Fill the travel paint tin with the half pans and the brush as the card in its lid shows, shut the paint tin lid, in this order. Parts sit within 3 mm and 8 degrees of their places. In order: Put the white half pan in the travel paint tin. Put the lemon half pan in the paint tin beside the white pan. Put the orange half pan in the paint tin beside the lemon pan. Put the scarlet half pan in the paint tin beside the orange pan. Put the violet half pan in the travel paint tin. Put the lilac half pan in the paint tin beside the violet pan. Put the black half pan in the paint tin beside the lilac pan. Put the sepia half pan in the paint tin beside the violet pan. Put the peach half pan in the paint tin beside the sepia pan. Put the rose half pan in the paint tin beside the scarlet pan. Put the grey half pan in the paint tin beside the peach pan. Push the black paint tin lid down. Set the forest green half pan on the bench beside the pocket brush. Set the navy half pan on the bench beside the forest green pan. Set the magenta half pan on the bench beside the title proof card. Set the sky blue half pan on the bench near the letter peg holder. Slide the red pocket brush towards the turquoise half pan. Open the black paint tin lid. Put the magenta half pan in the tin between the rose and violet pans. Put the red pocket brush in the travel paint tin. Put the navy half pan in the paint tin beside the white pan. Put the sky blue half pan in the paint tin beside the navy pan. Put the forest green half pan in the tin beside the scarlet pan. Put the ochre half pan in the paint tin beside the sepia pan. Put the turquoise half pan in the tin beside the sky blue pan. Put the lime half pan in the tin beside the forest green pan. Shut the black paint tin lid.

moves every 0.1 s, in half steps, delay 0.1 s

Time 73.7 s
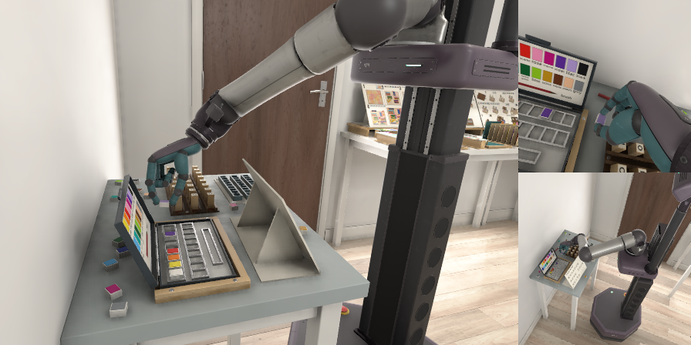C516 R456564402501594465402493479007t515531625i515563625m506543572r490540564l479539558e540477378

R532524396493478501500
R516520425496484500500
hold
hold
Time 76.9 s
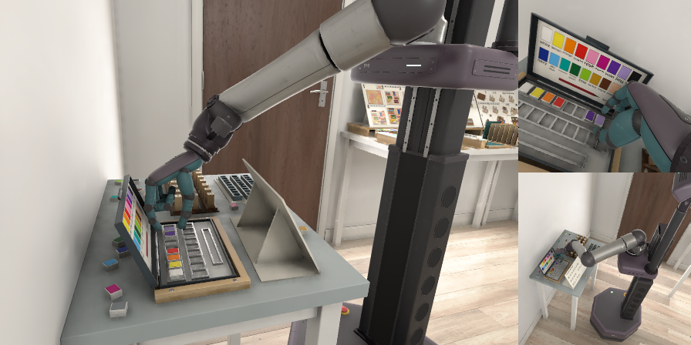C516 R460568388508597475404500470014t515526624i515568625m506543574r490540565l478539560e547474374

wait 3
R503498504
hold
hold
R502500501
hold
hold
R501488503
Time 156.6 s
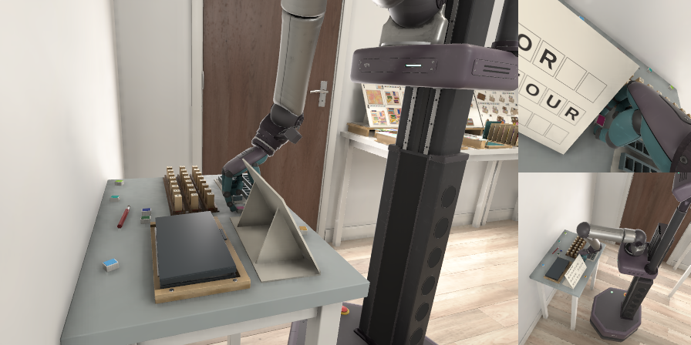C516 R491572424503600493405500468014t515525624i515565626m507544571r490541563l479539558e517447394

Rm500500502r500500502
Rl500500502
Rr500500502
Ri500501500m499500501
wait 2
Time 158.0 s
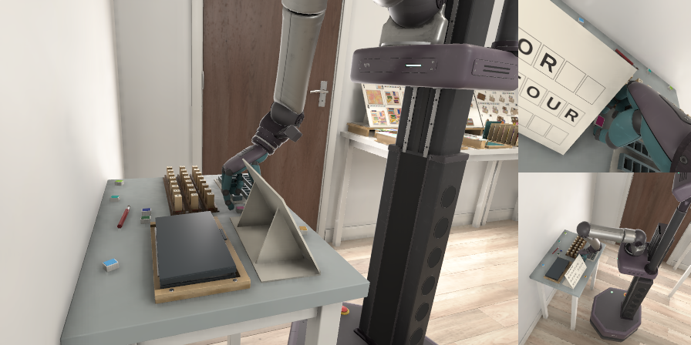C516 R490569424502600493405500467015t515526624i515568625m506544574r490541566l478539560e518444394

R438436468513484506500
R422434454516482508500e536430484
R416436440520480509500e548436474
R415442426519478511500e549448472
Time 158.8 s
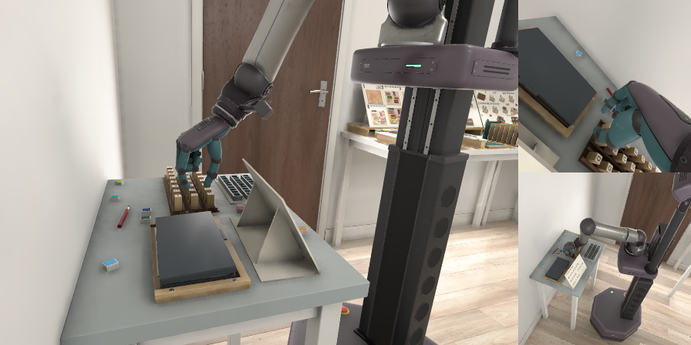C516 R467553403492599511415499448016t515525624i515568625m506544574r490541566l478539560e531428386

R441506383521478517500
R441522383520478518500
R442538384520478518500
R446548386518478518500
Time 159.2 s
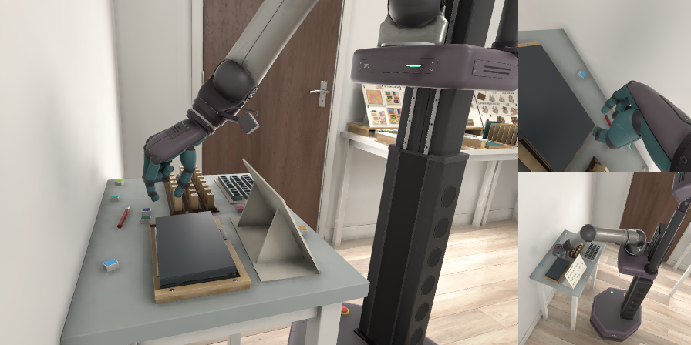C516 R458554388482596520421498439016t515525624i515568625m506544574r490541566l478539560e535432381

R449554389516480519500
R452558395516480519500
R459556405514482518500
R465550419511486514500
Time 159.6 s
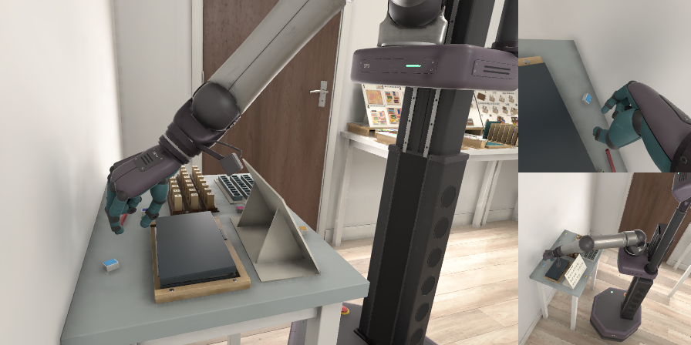C516 R448564368470591527429498430016t515525624i515568625m506544574r490541566l478539560e540451375

R477534447506490510500
hold
hold
hold
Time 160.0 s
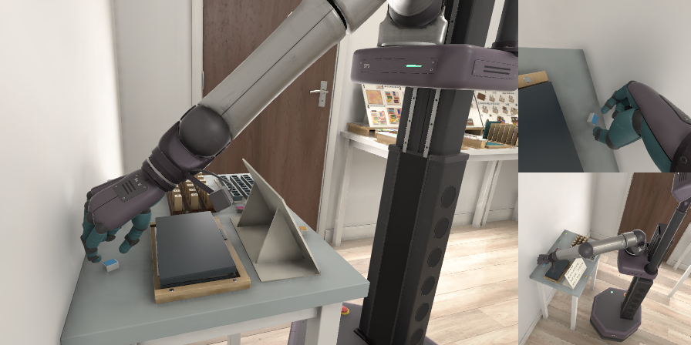C516 R445568362465589529432497427016t515525624i515568625m506544574r490541566l478539560e541458374

hold
R499508502
R499518502500502500500
R499522502
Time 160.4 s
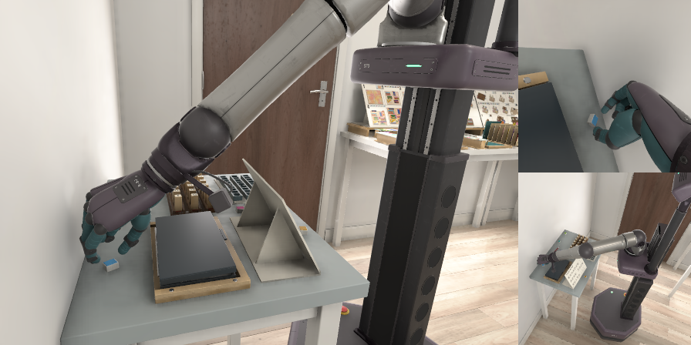C516 R445569361465589529432497427016t515525624i515568625m506544574r490541566l478539560e541460374

R501522503
hold
hold
hold
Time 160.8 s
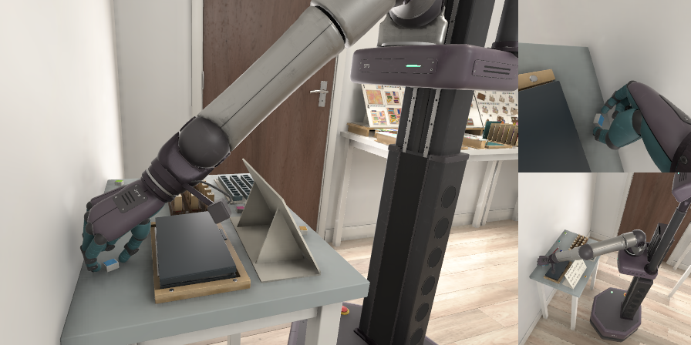C516 R445572361465589529432497427016t515525624i515568625m506544574r490541566l478539560e541463374

Rt500505500i500496500
R501500503
Ri500496500
Rt500504500i500495500
R499500502t501504500
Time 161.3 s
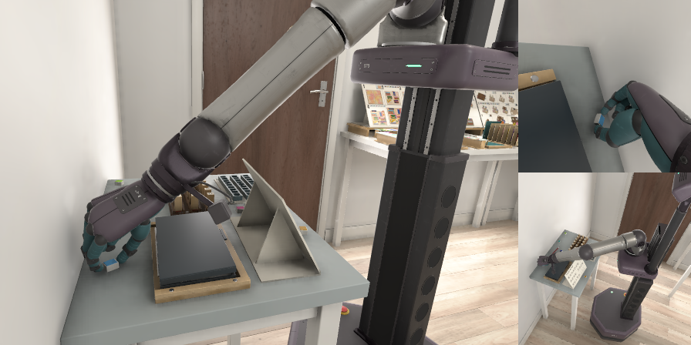C516 R445572361465589529432497427010t514529624i515564625m506544574r490541566l478539560e541463374

Rt501504500i500495500
Rt501502499i500498499
Rm500500499r500500499l501500499
Rm500500498r500500498l501500498
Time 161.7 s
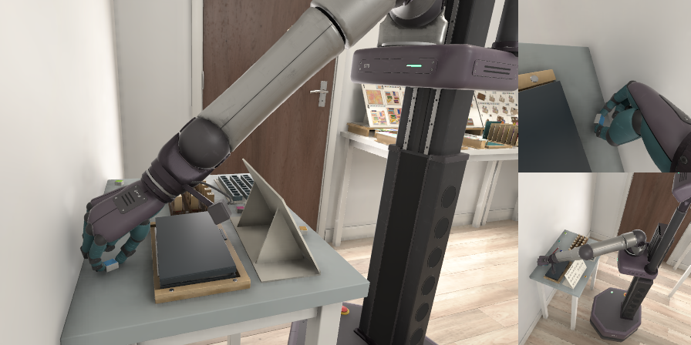C516 R445572361465589529432497427008t514530624i515561626m506544574r490541566l478539560e541463375

hold
Ri500499500r500500498
hold
hold
R501488503
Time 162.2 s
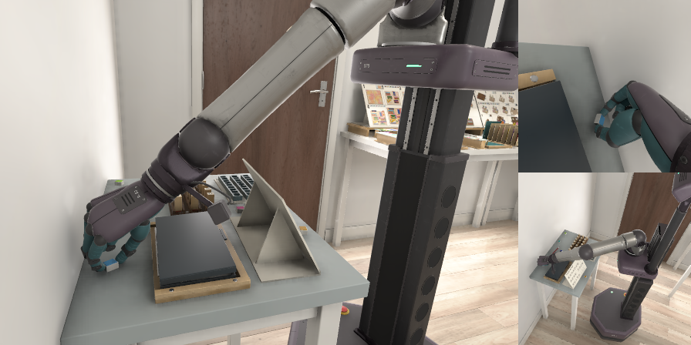C516 R444572361465589529432497427008t514530624i515561625m506544572r490540564l479539558e541463375

R503476508
R506462534499508502500
R511456565500518500500
R517454599500528500500
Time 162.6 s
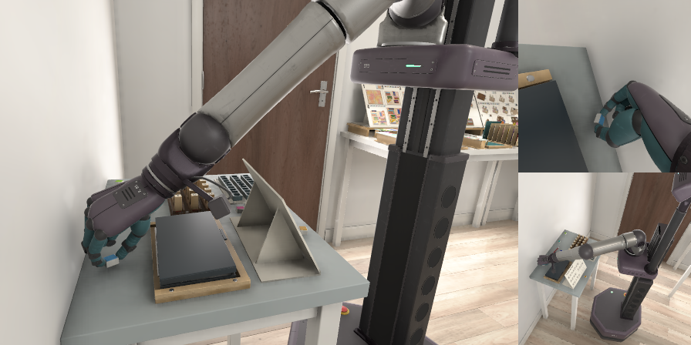C516 R445569364465589530430497428008t514530624i515562625m506544572r490540564l479539558e543459373

R520456620500534500500e525466485
R525462634500538500500
R528472640500542500500
R531486635500542500500
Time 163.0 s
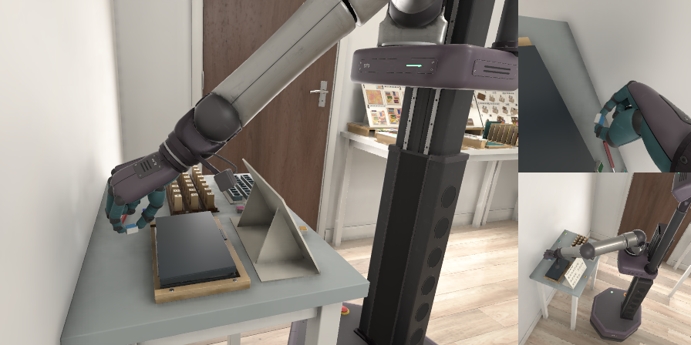C516 R448563382471589535419497442008t514530624i515562625m506544572r490540564l479539558e546454371

R533504626500542500500
R532524609503536499500
R531542588503532499500
R523550558
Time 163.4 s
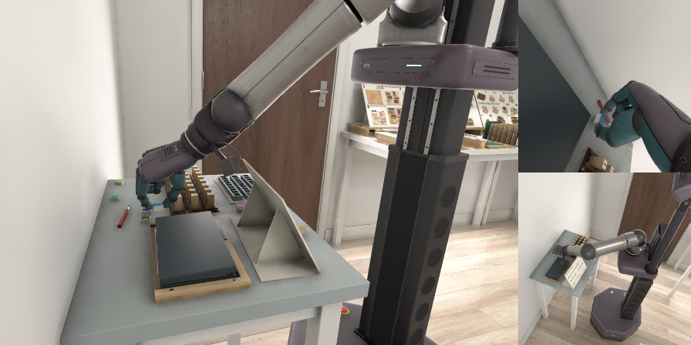C516 R453563399479589540409497459008t514530624i515562625m506544572r490540564l479539558e548455371

R514550531500512500500
R505538513
R502526505t500501500m500500499
R501514503i500499500
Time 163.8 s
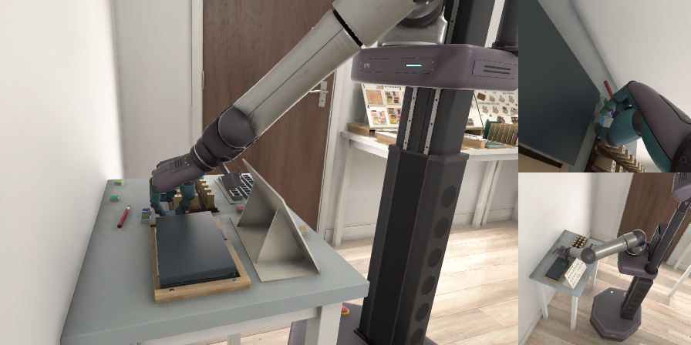C516 R456571406483589542405497468008t514530624i515562625m506544572r490540564l479539558e549464371

Rt500499500i500501500m500500501
Rt500497500i500504500m500500501
Rt500496500i500505500
Ri499505500
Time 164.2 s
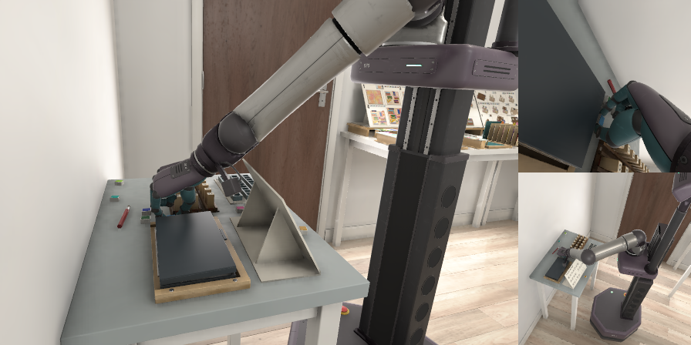C516 R456572406483589542405497468011t514528624i516563625m506544573r490540564l479539558e549465371

Rt500499500r500500501l500500501
hold
Ri500501500
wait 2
R501488503
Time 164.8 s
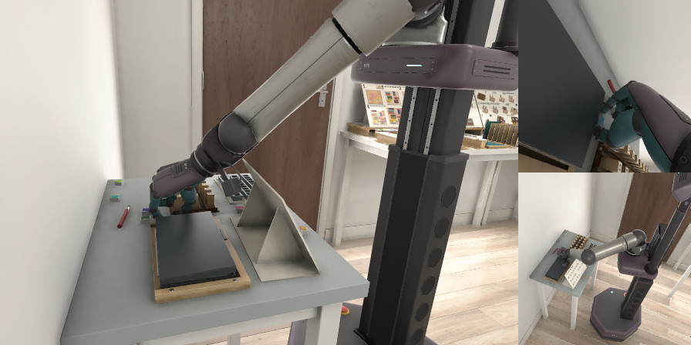C516 R456572406483589542405497468015t514526624i515567625m506544573r490540565l479539558e549465371

R496478503498502499500t501504500i500495500m500499501r500500502l500500501
R476464508486504493500
R451458514470508488500t501504500i500495500r500500501
R419466517455512483500t500503500i500495500m500500501
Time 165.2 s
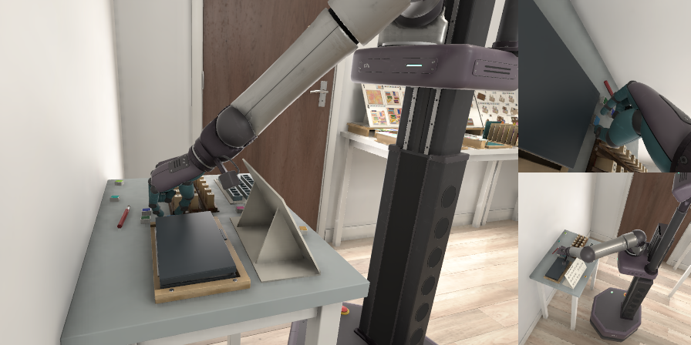C516 R454568407486592538405498470008t515530624i515563626m506543574r490540566l478539559e541457374

R395480516445514480500t500503500e304388668
R383496513442514481500t500503500e308422707
R382502510445514485500t500503501
R410500508460510492500t501502500i501496499m500500499
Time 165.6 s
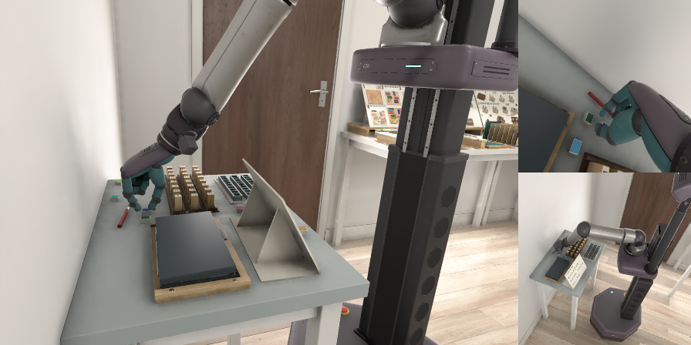C516 R438568407498599511403501477003t515533624i516559626m506543574r490540566l478539559e512442402

R444496506t500502500i500499500m500501500
Rm500501500
Rm500500501
R502500501498500499500i500501500
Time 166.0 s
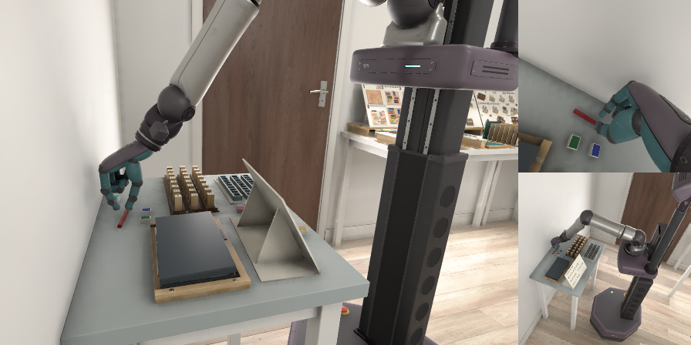C516 R431568408500600501402500480001t515535624i516558626m506544574r490540566l478539559e505442415

Rm500499500
hold
hold
R502508501
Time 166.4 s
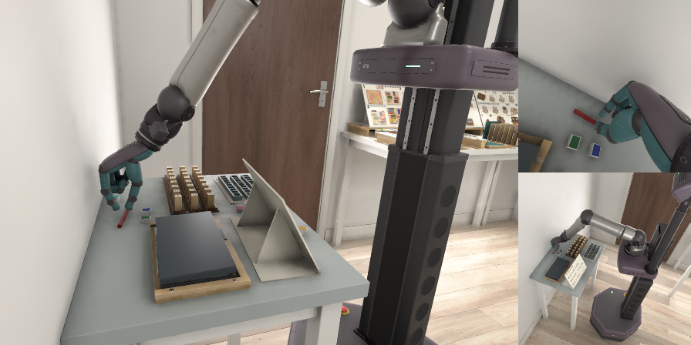C516 R431568408500600500402500480001t515535624i516558625m506543575r490540566l478539559e504442416

R504516502
R504522502
R504520502t500505500i500495500
R502516501
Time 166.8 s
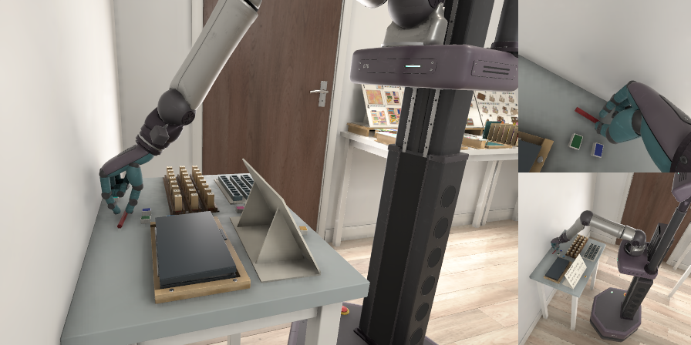C516 R431570408500600500402500480001t515535624i516558625m506543574r490540566l478539559e504443416

Ri501495500
R502504501t500504500i501495500
Rt500503499i500497499
Rt501507497i501493497m500500497r500500497l501501498
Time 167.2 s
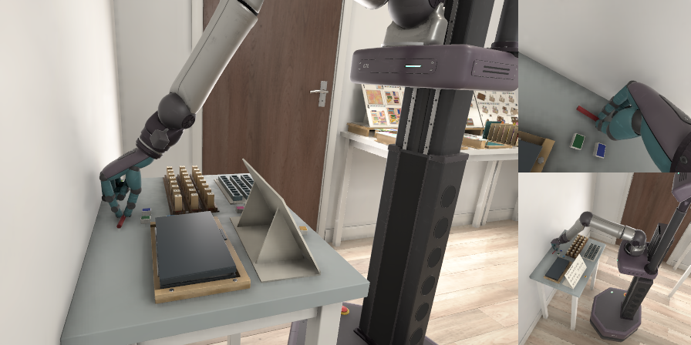C516 R431572408500600500402500480000t515539625i516554626m506543574r490540566l478539559e504445415

hold
Rt501508498i502492498m500500497r500500497l501501497
Ri501492498m500500497r500500497
R503502504m500500497l500500498
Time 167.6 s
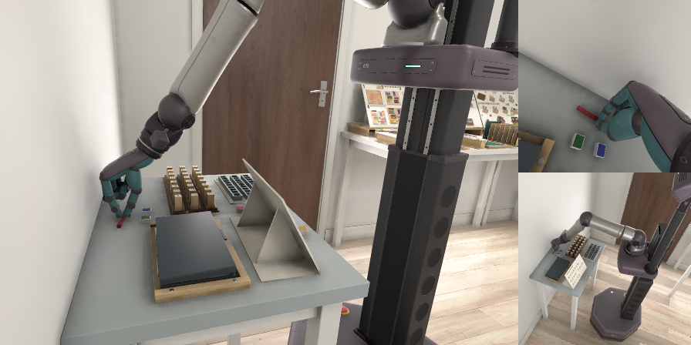C516 R431572408500600500402500480000t515539624i517553626m506543571r490540563l479540556e504445415

R503502512m500500497r500500497l500500498
R503502526
R502502537500502500500m500500497r500501497l500501498
R503504546
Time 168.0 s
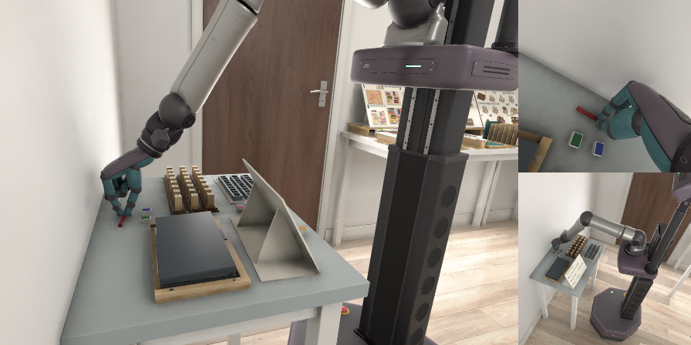C516 R431572409500600500402500480000t515540625i516553626m506543568r490540560l479540555e504445416

R502504547
R501502549m500501498r500501499l500500499
R502502547
R503502544t500506498i501494498
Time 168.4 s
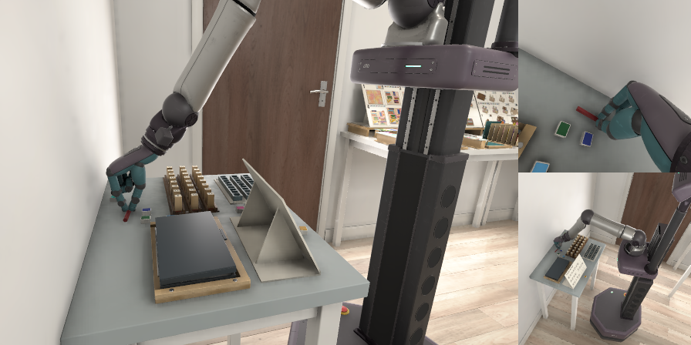C516 R431572417500600500402500480000t515540625i516553626m506544565r490542558l478541553e502444421

R502504532t500502499i500498499m500499501
Rt500499500i500501500r500499500l500500501
R503502508t500497500i500503500
R503502504t500495500i499505500
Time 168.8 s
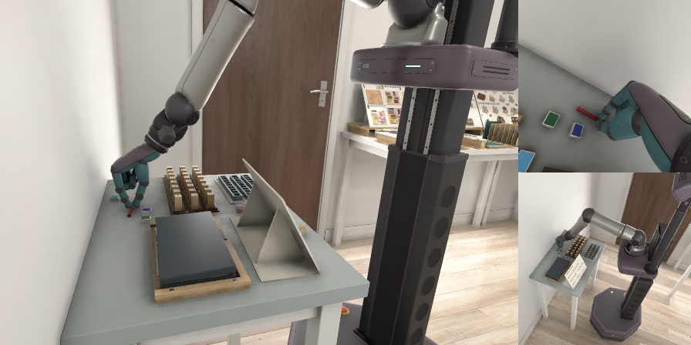C516 R431572421500600500402500480000t515538625i516554626m506543566r490541558l478541553e501444424

Rt500493500i499508500m500500502r500499504l501499502
Ri499507499l501499504
Rt500498500m500500507l500500503
R502496501t500501500i500502500r500500502l500500503
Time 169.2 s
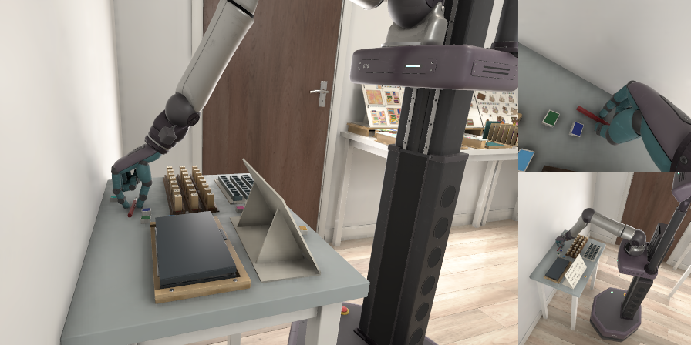C516 R431572421500600500402500480005t515532625i516561625m506543568r490540561l478540556e501444424

R502490501i500499501r500500502
R502482501m500500502r500500502
R502470501i500498500r500500502l500500501
R502462501m500500501r500500502
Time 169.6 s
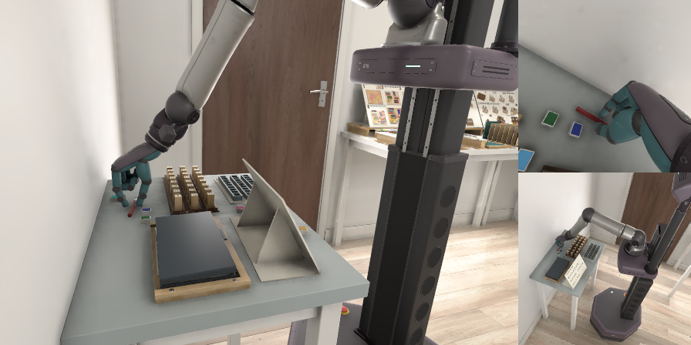C516 R431570421500600500402500480004t515533625i516561626m506543573r490540564l478540558e501442424

R502468501r500500502
Rl501499501
hold
R502496501
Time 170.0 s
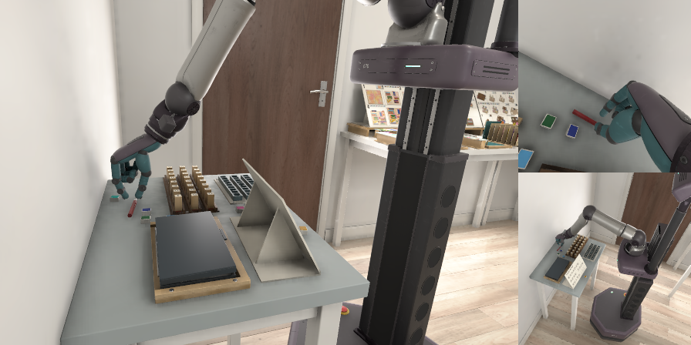C516 R431566421500600500402500480004t515533625i516560625m506543574r490540566l478539559e501439425

hold
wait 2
R522490486496486505500t500494500i499506500
R546482469491470509500t500483500i499517500
R572474452485454513500e514470480
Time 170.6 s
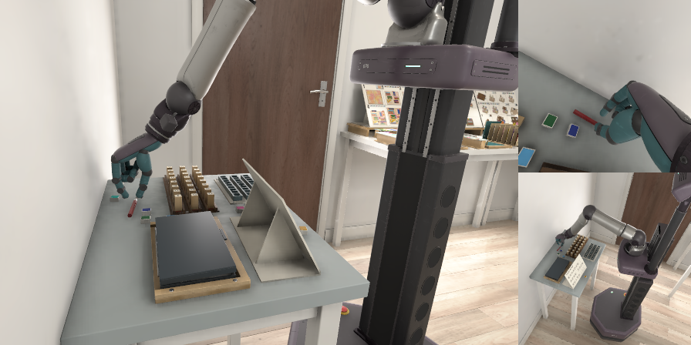C516 R433565419498600498403498475012t515528625i515566626m506543574r490540566l479539560e502437424

R588472440481444513500
R602470436476436513500
R613472434474432512500
R621474436471428510500
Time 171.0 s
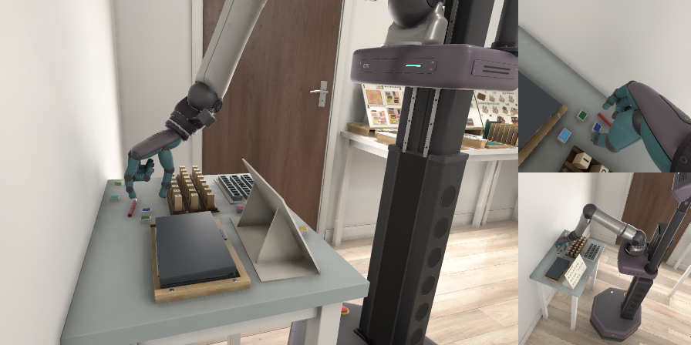C516 R447561409493599486417487446029t515516625i515577626m506543574r490540566l479539560e504433423

R626478436470424508500
R625482438469422505500
R622488439468422502500
R613494439469424501500
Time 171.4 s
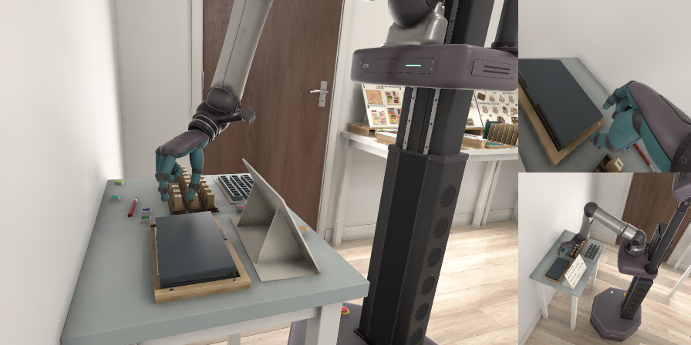C516 R464558399497596471441475423029t515516625i515577626m506543574r490540566l479539560e503432425

R600502439470426497500e492550489
R579512440473432496500
R560524444477442493500
R536536457485460495500
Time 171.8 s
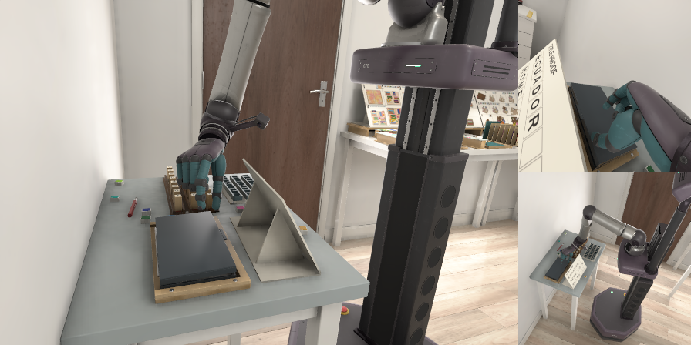C516 R480558389511590458474462411029t515516625i515577626m506543574r490540566l479539560e502438425

R521542470
R511538477
R509528477
R506516483
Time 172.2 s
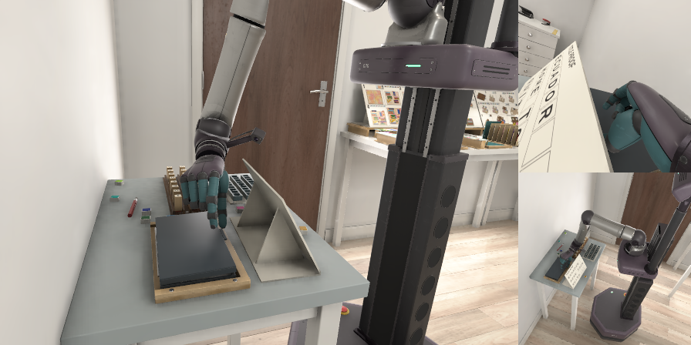C516 R483565383519588456485458410029t515516625i515577626m506543574r490540566l479539560e501449422

hold
hold
hold
R505500485
R508500470
